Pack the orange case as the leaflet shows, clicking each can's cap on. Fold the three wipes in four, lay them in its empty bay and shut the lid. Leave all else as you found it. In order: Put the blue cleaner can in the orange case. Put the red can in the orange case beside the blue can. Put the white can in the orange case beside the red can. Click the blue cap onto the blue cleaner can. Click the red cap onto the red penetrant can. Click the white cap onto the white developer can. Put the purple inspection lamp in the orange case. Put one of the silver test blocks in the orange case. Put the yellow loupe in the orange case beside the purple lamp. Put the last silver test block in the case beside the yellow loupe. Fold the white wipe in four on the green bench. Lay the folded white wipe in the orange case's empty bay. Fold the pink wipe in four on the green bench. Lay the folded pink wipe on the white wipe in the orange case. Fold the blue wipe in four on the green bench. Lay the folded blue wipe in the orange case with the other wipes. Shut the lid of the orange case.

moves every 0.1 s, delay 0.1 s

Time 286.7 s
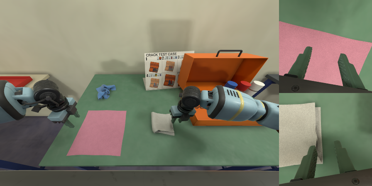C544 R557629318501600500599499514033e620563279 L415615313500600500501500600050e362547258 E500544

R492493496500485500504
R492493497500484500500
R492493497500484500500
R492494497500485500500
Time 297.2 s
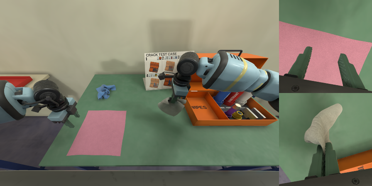C544 R548597332500600500514500599003e611547289 L415615313500600500501500600050e362546258 E500544

R518478511500499500500
R523484513500498500500
R527491513500497499500
R530494514500497499500
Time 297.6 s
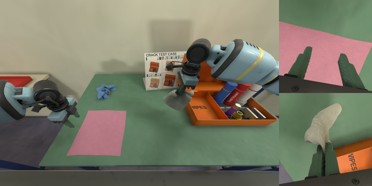C544 R559588337500600500511500599003e614542287 L415615313500600501501499600050e362546258 E500544

R531495515501497500500
R531495515501496500500
R531496515500496500500e507496494
R531496515500497499500e505495495
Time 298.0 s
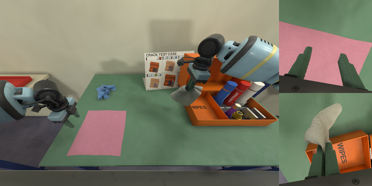C544 R572586343500600500506500600003e618542283 L415615312500600501501499600050e362546258 E500544

R531496515500497499500
R531497515500497500500
R531501514500498500500
R532502513
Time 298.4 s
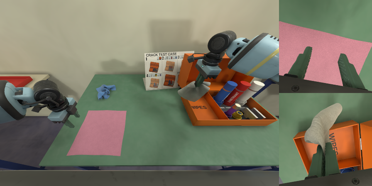C544 R586585349500600500502500600003e619542282 L415615313500600500501500600050e362547258 E500544

R532504513
R532505513
R531506513
R531506513
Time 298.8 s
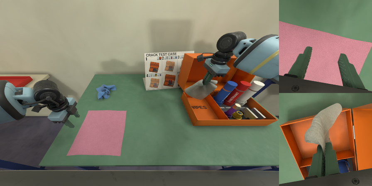C544 R600587354500600500502500600003e620543282 L415615313500600501501499600050e362547258 E500544

R528509513
R523514512e496501504
R513522510
R506526509
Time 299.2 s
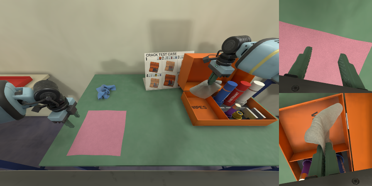C544 R610592358500600500502500600003e619543283 L415615313500600500501500600050e362546258 E500544

R502525507
R501518505
R500509503
R499503501
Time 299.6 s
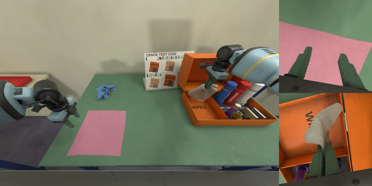C544 R611601361500600500502500600003e616548285 L415615313500600501501499600050e362546258 E500544

hold
hold
hold
hold
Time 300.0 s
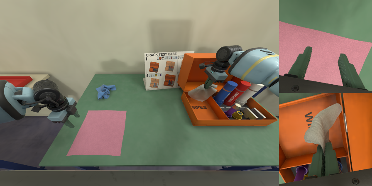C544 R611601361500600500502500600003e616548285 L415615313500600501501499600050e362547258 E500544

hold
hold
hold
R500503503
R500506506
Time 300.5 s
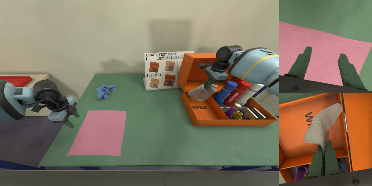C544 R611601361500600500502500600003e616548285 L415615313500600501501499600050e362546258 E500544

R500511509
R500513511
R499514505500500501500
R500513497
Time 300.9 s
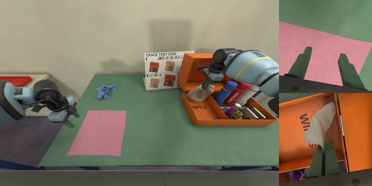C544 R611607365500600500502500600003e612550288 L415615312500600500501500600050e362546258 E500544

R501513490
R500512487
R500513485
R500513485
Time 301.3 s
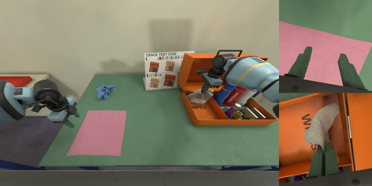C544 R611612360500600500502500600003e616552285 L415615313500600501501499600050e362547258 E500544

R500513485
R500514486e511502489
R500514486
R500513486
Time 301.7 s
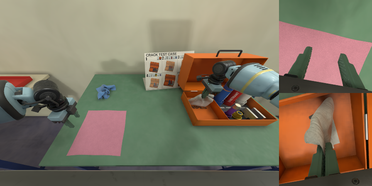C544 R611618354500600500502500600003e623555279 L415615313500600501501499600050e362547258 E500544

R500514486
R500514486
R499514486
R500514486
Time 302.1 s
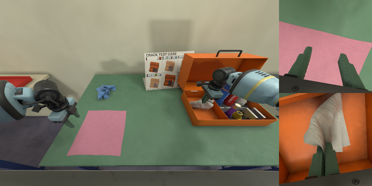C544 R611624347500600500502500600003e627557274 L415615313500600500501500600050e362547258 E500544

R500514487
R500514486
R500514486
R500514486
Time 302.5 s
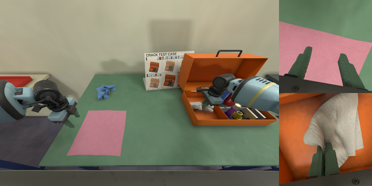C544 R611630341500600500502500600003e630559270 L415615313500600501501499600050e362547258 E500544

R500515486
R500514487
R500511489
R500508492
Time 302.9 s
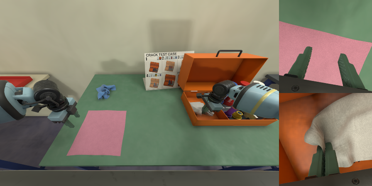C544 R610636336500600500502500600003e631560267 L415615313500600501501499600050e362547258 E500544

hold
hold
hold
hold
hold
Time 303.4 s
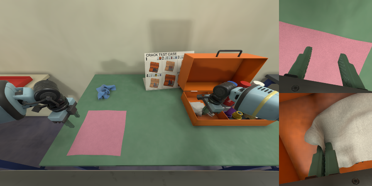C544 R611636335500600501502499600003e633561265 L415615313500600500501500600050e362547258 E500544

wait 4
R500504496499499500510
R500503494499499500516
R499503494
R499500495500500501509
R500499495
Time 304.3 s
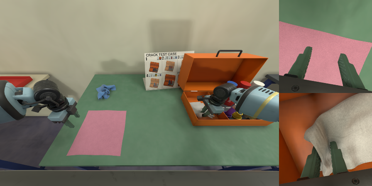C544 R610637333500600500501500600025e633561264 L415615313500600501501499600050e362546258 E500544

R500499495
hold
hold
hold
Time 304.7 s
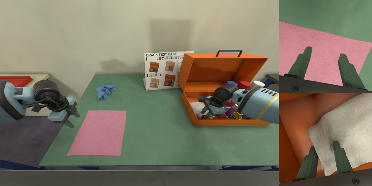C544 R610637331499600500501500600028e634560263 L415615313500600501501499600050e362547258 E500544

R500500498
R501500495
R501500494
R500500494
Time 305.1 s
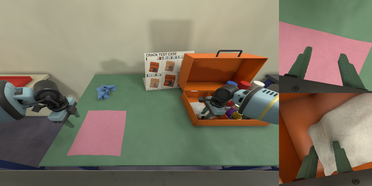C544 R610636330499600500501500600028e635560261 L415615313500600501501499600050e362547258 E500544

hold
hold
hold
R500493501499500499500
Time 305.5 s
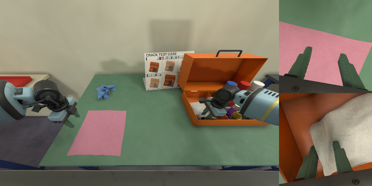C544 R610636329499600500501500600028e635560261 L415615313500600501501499600050e362547258 E500544

R500485502499500499503e500492502
R500477504e501489502
R500471505500500499506
R500468507
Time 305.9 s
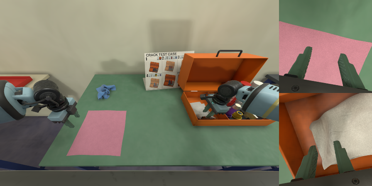C544 R610627330500600500501500600035e636556261 L415615312500600500501500600050e362546258 E500544

R499467508500501500504
R499469508
R499470508
R499475508
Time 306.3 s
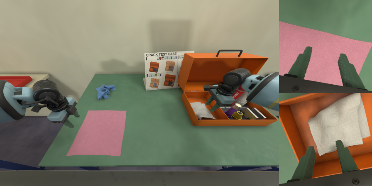C544 R610613334500600500502500600039e635552263 L415615312500600501501499600050e362546258 E500544

R499483505
R500491503
hold
hold
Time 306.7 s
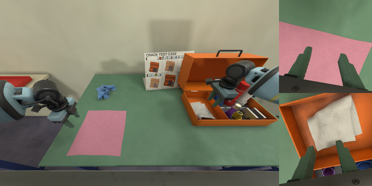C544 R610608336500600499502501600039e634551264 L415615312500600501501499600050e362546258 E500544

hold
hold
hold
R500501499
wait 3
R490499496 L500501498
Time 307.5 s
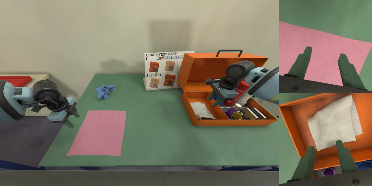C544 R609609335500600500502500600039e634551264 L415615312500600501501499600050e362546258 E500544

R479497491 L501502495
R467495486500499500500e499496502 L501503492
R458495483 L501503490500500500497
R453496482 L501503489
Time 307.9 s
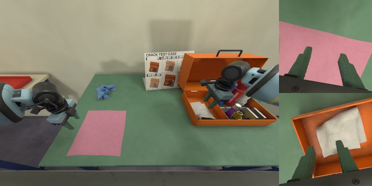C544 R596607331500600500501500600039e634550265 L415616309500600501501499600049e361547256 E500544

R453499481500500500500 L501503489500500500497
R454502481 L501504490
R454504481 L502504490
R453505481e487501517 L502504489
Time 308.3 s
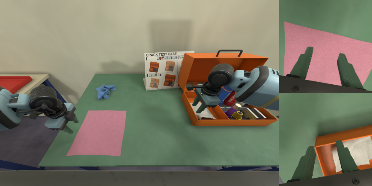C544 R576608323501600500501500600039e630552271 L416617305500600501501499600046e360548253 E500544

R453506482 L501504489499500500497
R453506482 L501505490
R454507481 L502505490
R454506481500500501500 L502505490
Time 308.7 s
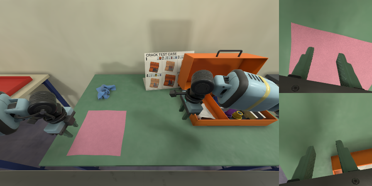C544 R555610316501600500501500600039e621554280 L417620300500600500501500600043e359549251 E500544

R454506481e473505523 L501505490
R454506482e469504524 L501506491
R453506482e465505524 L501506491
R453507481e463507523 L501506491
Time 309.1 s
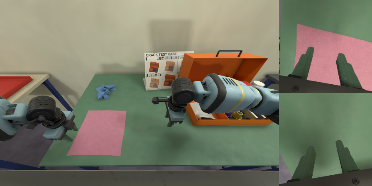C544 R535613308501600500501500600039e608556291 L417622296500600500501500600043e358549250 E500544

R453506481 L501506491501500500500
R454506481499500501500 L502507491
R454506481 L501507491
R454506482 L501507491
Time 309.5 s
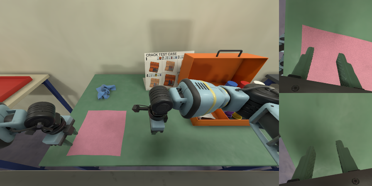C544 R514616300501600500501500600039e590560299 L418625292500600501501499600043e358550248 E500544

R453506482 L501507491500500500497
R454507481 L501507492
R455510481 L502507491
R458515482e456509501 L502507491
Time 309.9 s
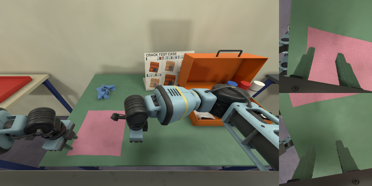C544 R497619294501600500501500600039e574563302 L418628289500600501501499600040e357551246 E500544

R460521482e459511498 L501507492501500500500
R462526481501500501500 L501507492
R464527481 L501507491
R471522485 L501505493
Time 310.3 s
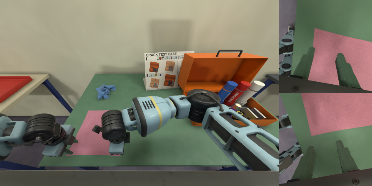C544 R478630285501600501501499600039e551570300 L419631285500600502501498600040e357552244 E500544

R480516490 L501504495
R490508495
R497503498 L500501499
L500500500
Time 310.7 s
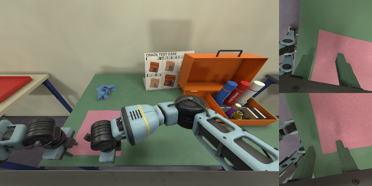C544 R472634282501600501501499600039e545572298 L419632284500600502501498600040e357553244 E500544

hold
hold
R499502501 L500503500
R498505502 L500505500
R498507502 L500506500e501498504
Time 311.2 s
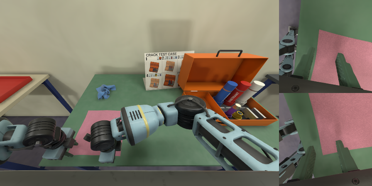C544 R472636283501600501501499600039e545573298 L419633284500600501501499600040e357553244 E500544

R498506502500500501500 L500507500
R498506502 L500507501
R498506502 L500506499500500499500
L500503500
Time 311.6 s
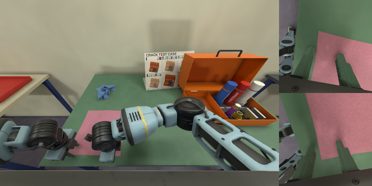C544 R471638284500600501501499600039e545574298 L419636284500600502501498600040e357553245 E500544

hold
hold
R500502501 L500501500
R500504501 L500503500
R500504500 L500504500
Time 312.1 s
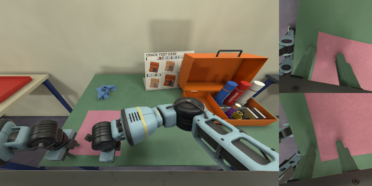C544 R471639284500600502501498600039e545575297 L419637284501600502501498600040e357553246 E500544

R500504500 L500503500
L500502500
hold
hold
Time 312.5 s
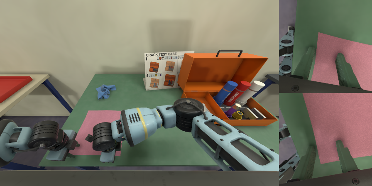C544 R471640284500600502501498600039e545575297 L419638284500600502501498600040e357553246 E500544

R500501500 L500501500
R500502500 L500502500
hold
R500502500500501500500
hold
R500502499500500500500
R500502500500500500496 L500502500500500500495
